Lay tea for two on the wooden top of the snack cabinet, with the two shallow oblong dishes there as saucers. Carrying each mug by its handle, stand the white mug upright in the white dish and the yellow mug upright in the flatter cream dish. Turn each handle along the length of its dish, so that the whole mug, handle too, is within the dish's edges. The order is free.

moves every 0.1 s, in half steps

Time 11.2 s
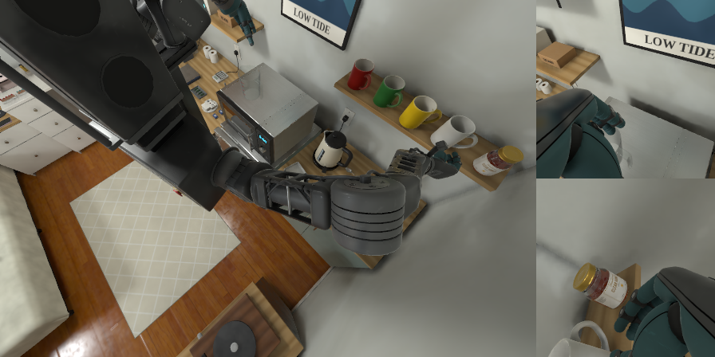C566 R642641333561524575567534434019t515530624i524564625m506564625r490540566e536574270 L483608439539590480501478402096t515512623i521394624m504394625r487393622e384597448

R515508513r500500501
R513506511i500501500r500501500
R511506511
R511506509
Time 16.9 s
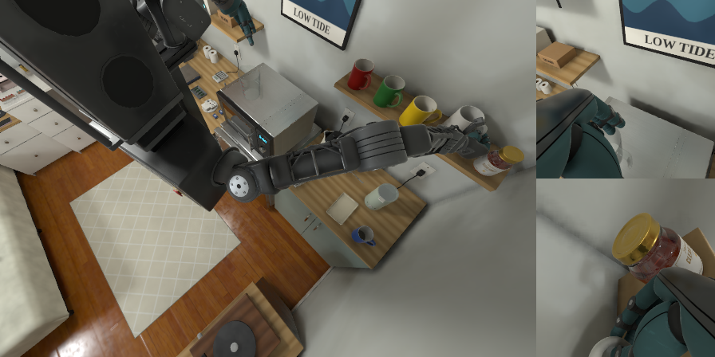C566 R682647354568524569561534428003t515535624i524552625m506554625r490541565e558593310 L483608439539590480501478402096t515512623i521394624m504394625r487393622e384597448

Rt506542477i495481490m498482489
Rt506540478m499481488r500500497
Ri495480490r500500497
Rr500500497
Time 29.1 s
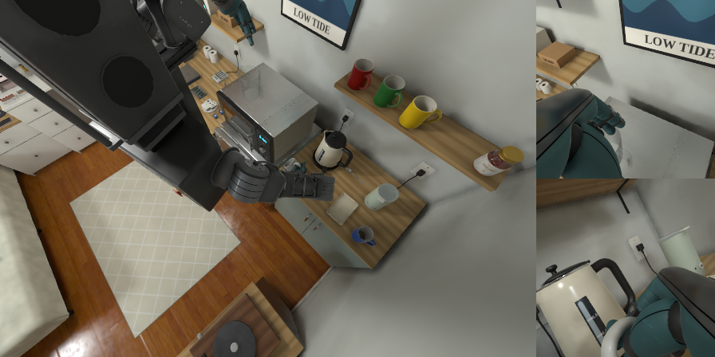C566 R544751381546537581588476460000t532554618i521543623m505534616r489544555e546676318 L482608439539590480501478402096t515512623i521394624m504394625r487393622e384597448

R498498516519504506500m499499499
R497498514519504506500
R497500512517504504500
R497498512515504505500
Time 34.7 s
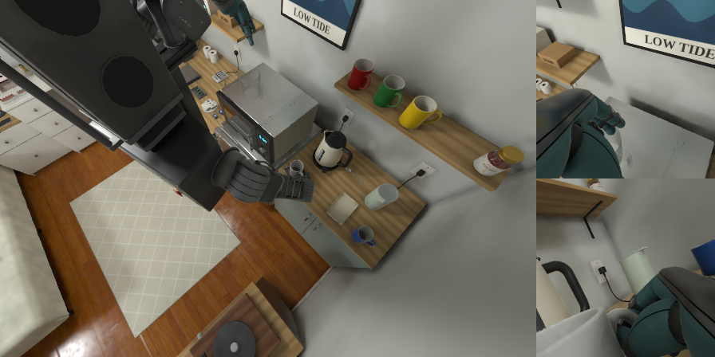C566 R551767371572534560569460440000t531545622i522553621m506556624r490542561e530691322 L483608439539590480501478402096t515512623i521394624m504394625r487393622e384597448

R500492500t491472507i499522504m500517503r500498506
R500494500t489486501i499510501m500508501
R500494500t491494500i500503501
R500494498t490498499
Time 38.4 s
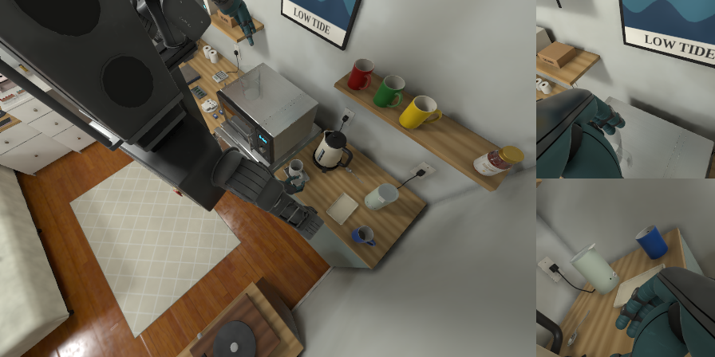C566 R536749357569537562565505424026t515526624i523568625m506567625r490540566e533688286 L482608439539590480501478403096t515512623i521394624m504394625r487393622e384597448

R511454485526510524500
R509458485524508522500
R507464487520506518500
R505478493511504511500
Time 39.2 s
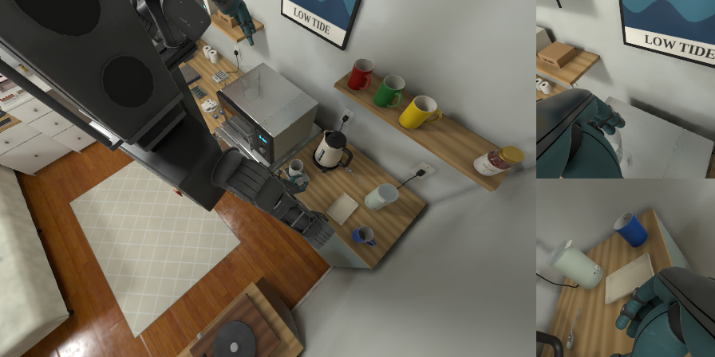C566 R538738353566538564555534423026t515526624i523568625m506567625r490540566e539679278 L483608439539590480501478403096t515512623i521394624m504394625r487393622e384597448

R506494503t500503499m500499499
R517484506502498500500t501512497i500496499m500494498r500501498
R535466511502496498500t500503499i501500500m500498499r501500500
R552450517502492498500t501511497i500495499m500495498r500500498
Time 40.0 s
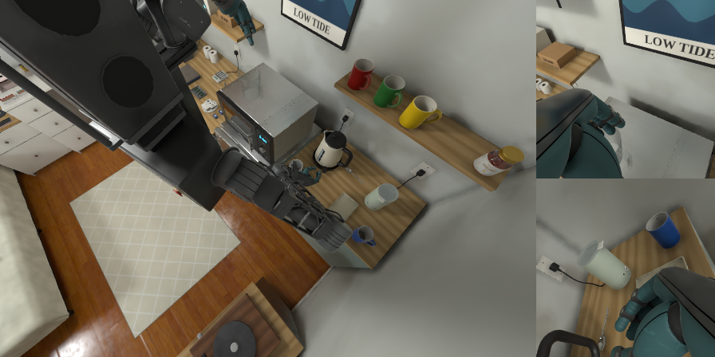C566 R555722360562536570561534428016t515534623i523565625m506564624r490540565e549664275 L483608439539590480501478402096t515512623i521394624m504394625r487393622e384597448

R577424527502490498500
R577422527504490498500
R577424525504488498500
R575422523502488498500
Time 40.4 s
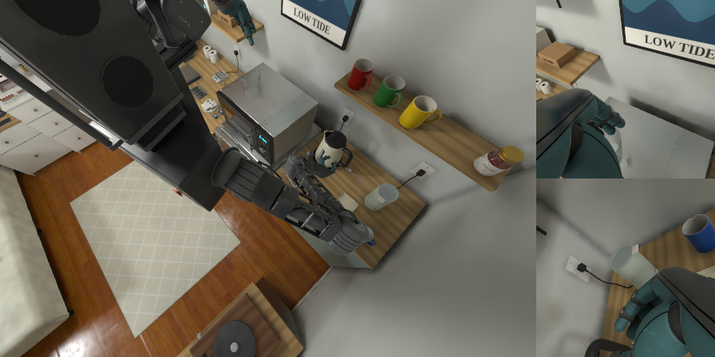C566 R571707365557534575566535433021t515529624i523565626m506566626r490540566e554649272 L483608439539590480501478402096t515512623i521394624m504394625r487393622e384597448

R572418517502488498500
R569414511502488498500
R564410502504488498500
R558406492504486498500
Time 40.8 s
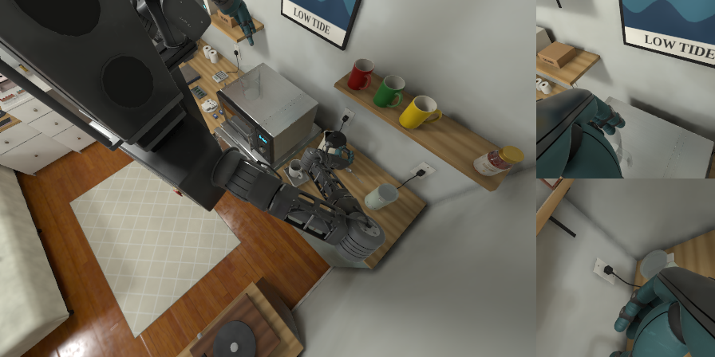C566 R583692368552533579571535439022t515529624i523565626m506566626r490540566e555631267 L483608439539590480501478403096t515512623i521394624m504394625r487393622e384597448

R550406481504484498500
R545404471502484498500
R543402468504484498500
R539402466504484496500e436390460
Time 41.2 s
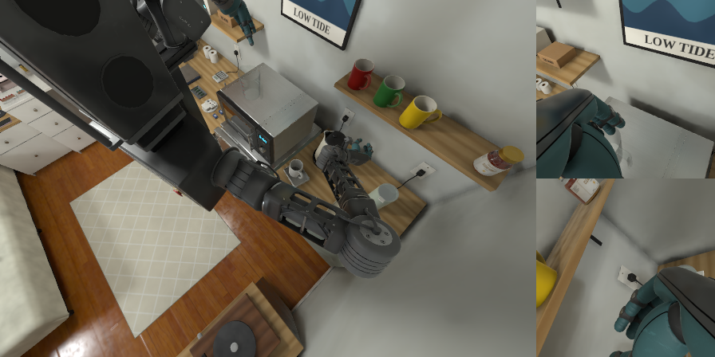C566 R593673364545530584577535447022t515529624i523565626m506566626r490540566e548606259 L483608439539590480501478403096t515512623i521394624m504394625r487393622e384597448

R541404464504484496500e428404461
R542406462502484498500
R555412464502484498500e432418487
R568420471504484498500e452438499
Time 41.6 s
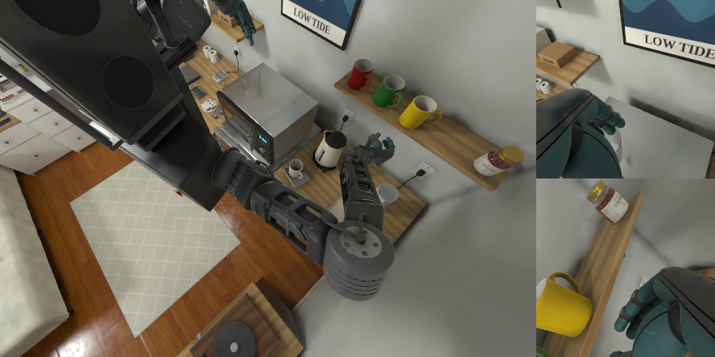C566 R603652355535527590583535457022t515529624i523565626m506566626r490540566e533588253 L482608439539590480501478403096t515512623i521394624m504394625r487393622e384597448

R585440484504486498500e483462512
R598462494502488498500e514488523
R599484504502492498500e537512527
R591498507502494500500
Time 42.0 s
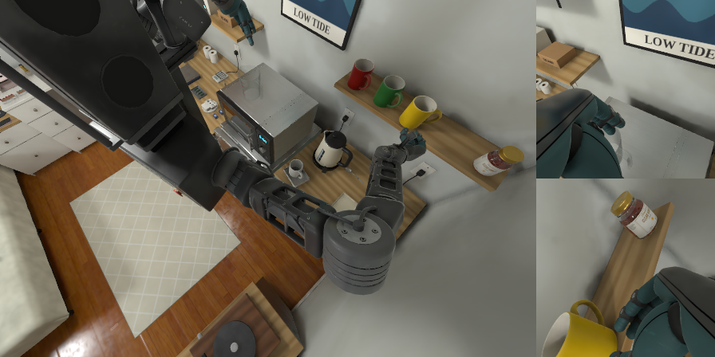C566 R621643354527525593587534465022t515529624i523565626m506566626r490540566e534584257 L483608439539590480501478402096t515512623i521394624m504394625r487393622e384597448

R573504507502496500500
R555504507
R533504505
hold
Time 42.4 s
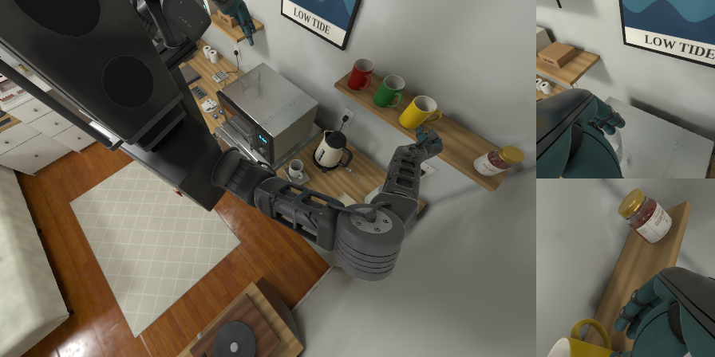C566 R632643355525524594588535467022t515529624i523565626m506566626r490540566e540588261 L483608439539590480501478402096t515512623i521394624m504394625r487393622e384597448

R504500500
R500500500
hold
R500500502
R513502507
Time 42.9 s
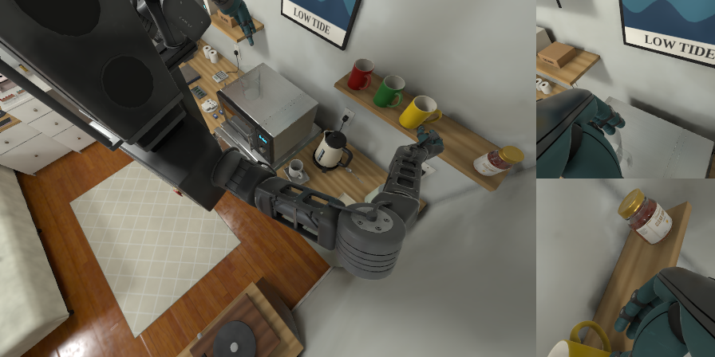C566 R633643355526524594588534467022t515529624i523565626m506566626r490540566e541588261 L483608439539590480501478402096t515512623i521394624m504394625r487393622e384597448

R525502514
R540506520
R547506526
R551508529
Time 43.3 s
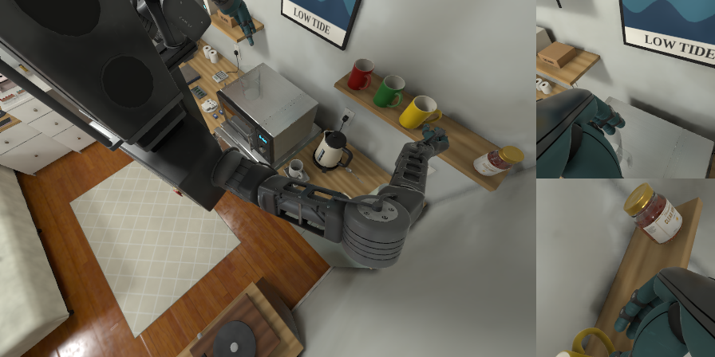C566 R640644359525524594588534467022t515529624i523565626m506566626r490540566e546590266 L483608439539590480501478402096t515512623i521394624m504394625r487393622e384597448

R547508532e533512545
R539510532e528510543
R531510529e524512538
R521510528e519512530
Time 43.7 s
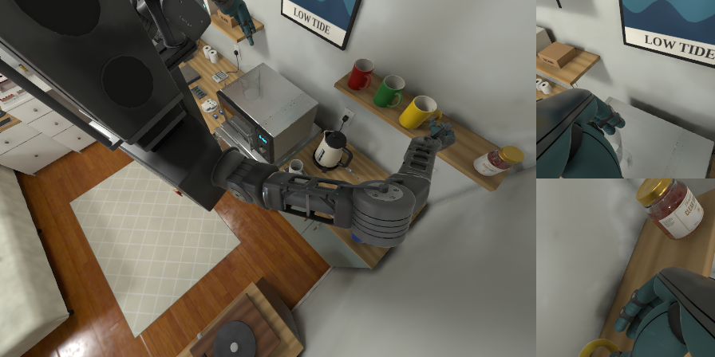C566 R648646365525524594588534467022t515529624i523565626m506566626r490540566e551593275 L483608439539590480501478402096t515512623i521394624m504394625r487393622e384597448

R514508525e514510525
R510506521e510504521
R508506515e508504515
Re505502508
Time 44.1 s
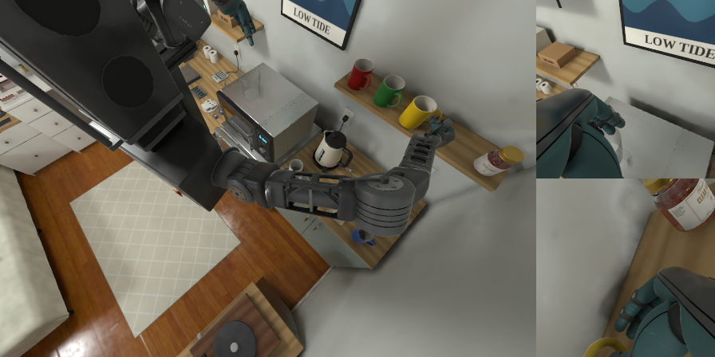C566 R651647370525524594588534467022t515529624i523565626m506566626r490540566e554594279 L483608439539590480501478402096t515512623i521394624m504394625r487393622e384597448

hold
hold
hold
R502500504
R505500508t500505500i500494499m500494499
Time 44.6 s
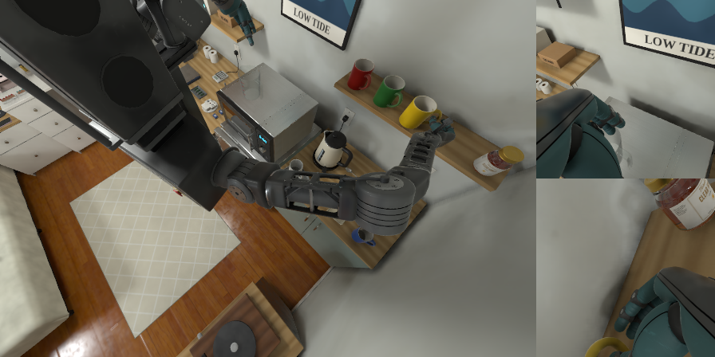C566 R651648370525524594588534467022t515529624i523565626m506566626r490540566e554594279 L483608439539590480501478402096t515512623i521394624m504394625r487393622e384597448

R505500508
Rt500505500i500494500m500495500
Rt500504500i500496500m500496500
Rt500504500i500496500m500496500
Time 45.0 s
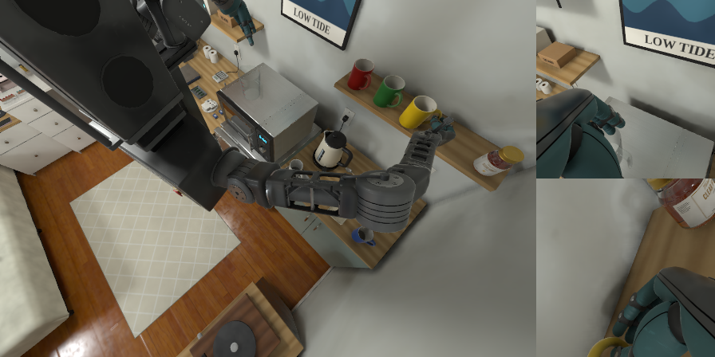C566 R651648371525524594588534467010t515534624i523558625m506559625r490540566e554595281 L482608439539590480501478402096t515512623i521394624m504394625r487393622e384597448

Rt500499500i500495500m500495500
Ri500495500m500495500
Rt500501500i500498500m500499500
Rt502518494i498493497m499494496r500500499
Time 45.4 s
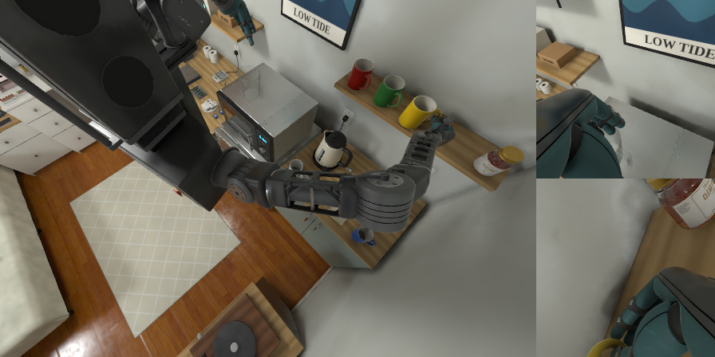C566 R651648371525524594588534467007t515532625i524554626m506555626r490540566e554595280 L483608439539590480501478402096t515512623i521394624m504394625r487393622e384597448

Rt504534485i497487493m499487492r500500497
Rt506542477i496481490m499482489
Rr500500497
Ri496480490m498482489r500500497
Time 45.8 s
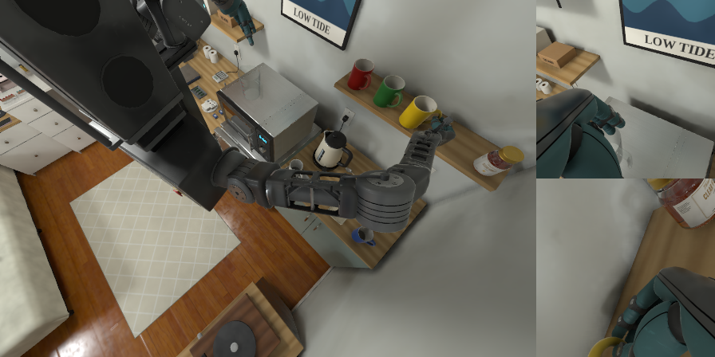C566 R651647371525524594588534467002t514537624i523553625m506554624r490540563e554595281 L483608439539590480501478402096t515512623i521394624m504394625r487393622e384597448

hold
Rr500500497
hold
Rr500501497
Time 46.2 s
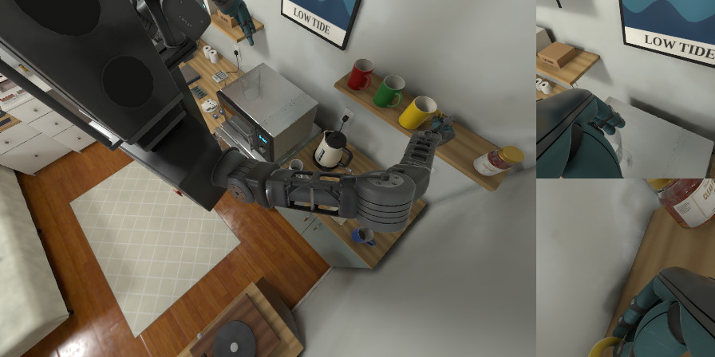C566 R651648371525524594588534467002t514537624i522554625m506554624r490540559e554595280 L483608439539590480501478402096t515512623i521394624m504394625r487393622e384597448

hold
hold
Rt503521491i499489495m499490495
Rt500499500i500499500m500499500r500499501
Rt500498500i500502500m500502500
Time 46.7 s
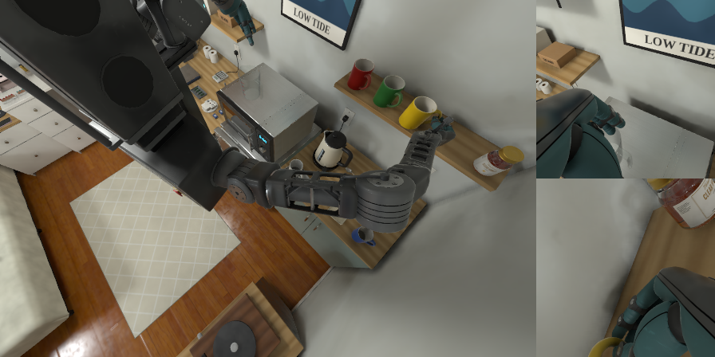C566 R651647371525524594588534467003t514536624i523554625m506554625r490541558e554595280 L483608439539590480501478402096t515512623i521394624m504394625r487393622e384597448

Rt500497500i499504500m500504500
R500500500t500495500i500509500m500508500r500500502
Rt501496500r500500505
Ri501505500r500500505
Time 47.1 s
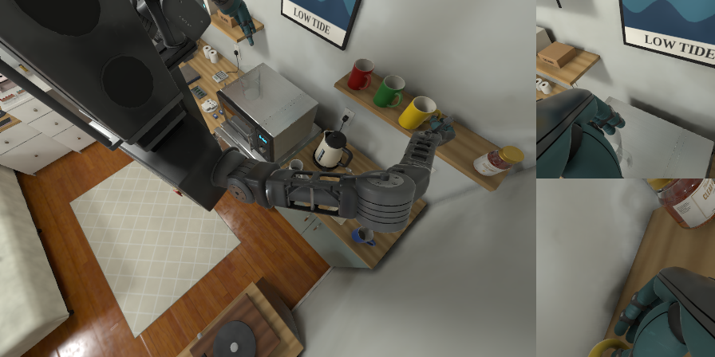C566 R651648371525524594588534467017t514530624i522562625m506562625r490540560e554595281 L483608439539590480501478402096t515512623i521394624m504394625r487393622e384597448

Rt501500500r500500505
Ri501500500
R500500502i501500500r500500502
Rt500505500i501496500m500496500
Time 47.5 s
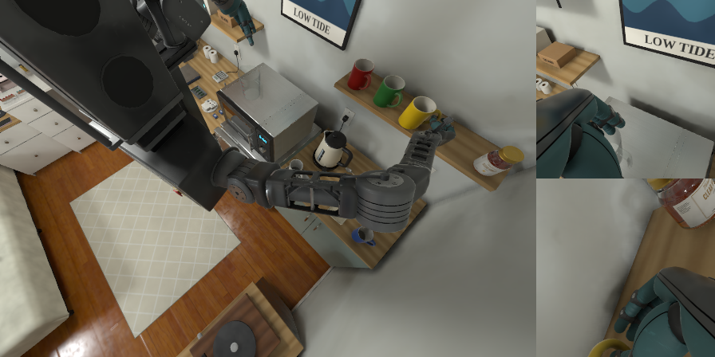C566 R651648371525524594588534467018t515530624i523563625m506563625r490540565e554595281 L483608439539590480501478402096t515512623i521394624m504394625r487393622e384597448

hold
Rt500504500i500496500m500496500
Rt500499500i500495500m500496500
Rm500496500
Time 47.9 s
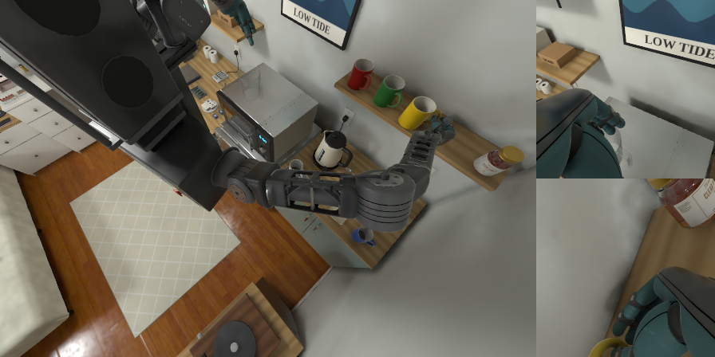C566 R651647372525524594588534467010t515533624i524559625m506559625r490540566e554595281 L482608439539590480501478402096t515512623i521394624m504394625r487393622e384597448

Ri500495500m500496500
Ri500495500m500496500
Ri500495500m500496500
Rt501508498i499497498m500497498
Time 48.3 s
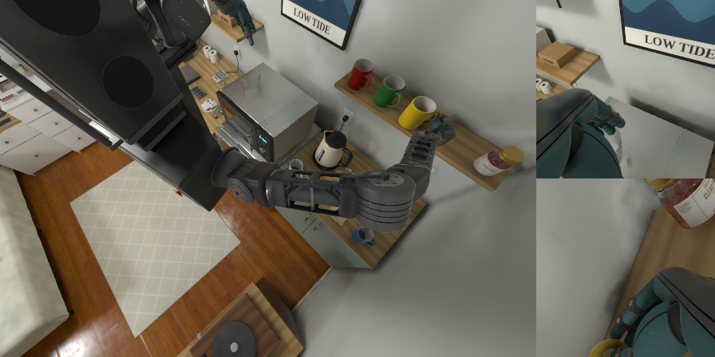C566 R651648372525524594588534467007t515531624i524552626m506554626r490540566e555595281 L483608439539590480501478402096t515512623i521394624m504394625r487393622e384597448

Rt503524491i497490495m500491494r500500498
Rt505538482i495484491m499484490r500500497
Rt506539479i495482490m498482489r500500497
Rt506539479i494481490r500500497
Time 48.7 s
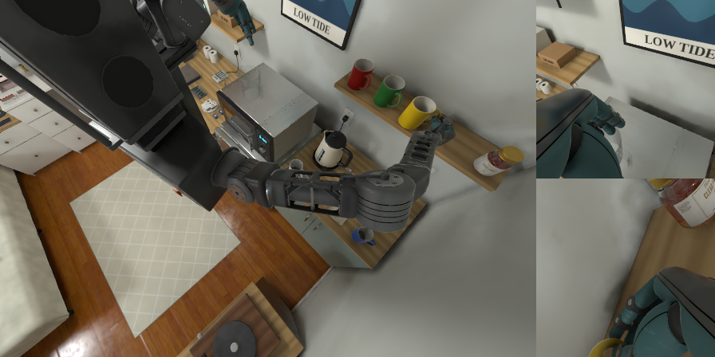C566 R651648372525524594588534467001t515535624i525551624m506553624r490540563e554595281 L482608439539590480501478402096t515512623i521394624m504394625r487393622e384597448

Rm498481489r500500497
Rr500500497
Rr500501497
hold
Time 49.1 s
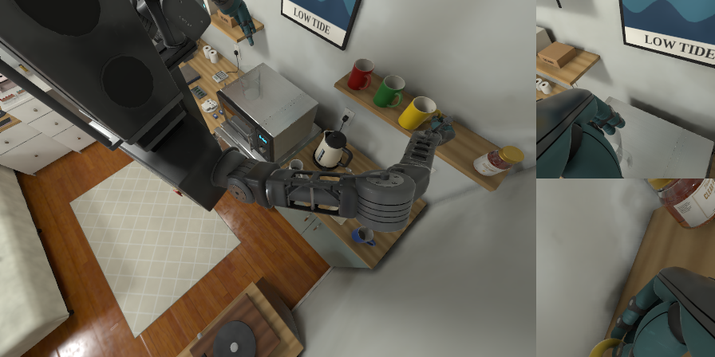C566 R651647372525524594588534467002t514536623i523551625m507553625r490541559e554594281 L483608439539590480501478402096t515512623i521394624m504394625r487393622e384597448

Rr500501498
hold
Rr500501498
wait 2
R502498500502498504500
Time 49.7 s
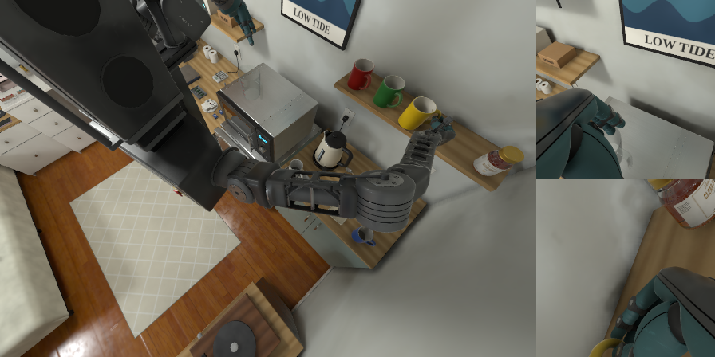C566 R651648372525524594588534467002t514536623i523551625m507553625r490542556e554595281 L483608439539590480501478402096t515512623i521394624m504394625r487393622e384597448

R502498500503498508500
R500496500503500508500
R500496502503500508500
R500494502503500510500
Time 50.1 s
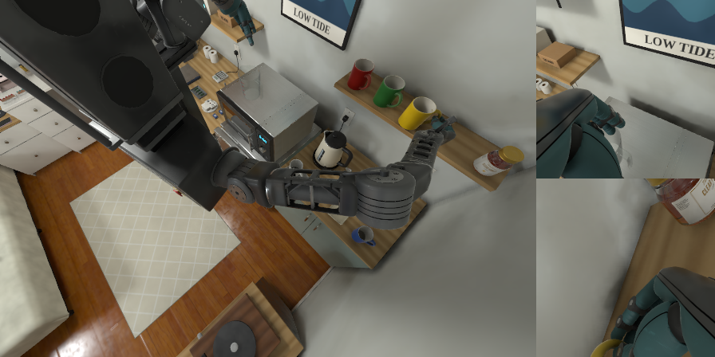C566 R651647372524524594587539469002t513536623i523551624m507553625r490542556e554593282 L482608439539590480501478403096t515512623i521394624m504394625r487393622e384597448

R500492500503500510500
R500490500503500510500t508539479i496483491m498480487r500501500
R500490500503498508500
R500480500
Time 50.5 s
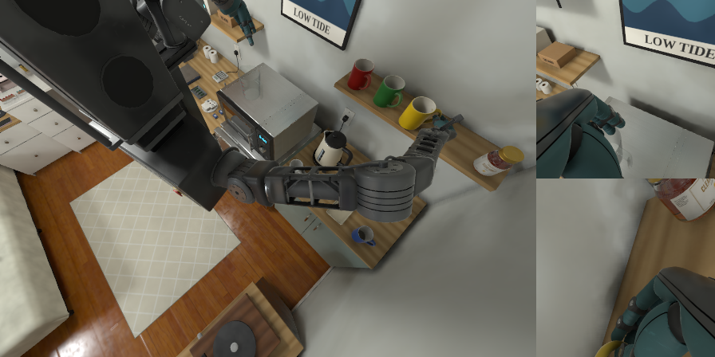C566 R651646372522524595584545469001t511536623i522550624m506554625r490543556e553590284 L482608439539590480501478402096t515512623i521394624m504394625r487393622e384597448

R498470498500500504500
R496456496t511538479m499478486
R489452491
R471456475t514538479i497487493m499476484
